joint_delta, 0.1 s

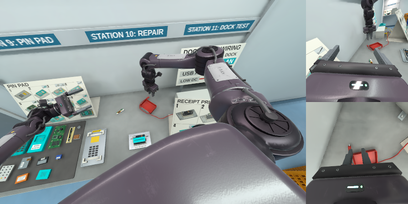R joints 81 41 -100 76 -75 -7 21, 543 -278 81, 1 -9 -100, -97 -25 1, 27. L joints 66 41 -98 57 13 67 -123, 622 123 212, 9 -99 -7, -96 -7 -28, 110. Torso joints 792. Base. Camera 119 -36 691, 48 -29 -83, -51 -86 0

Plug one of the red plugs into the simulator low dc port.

R488434489418521511486500 L501502499503500499500500
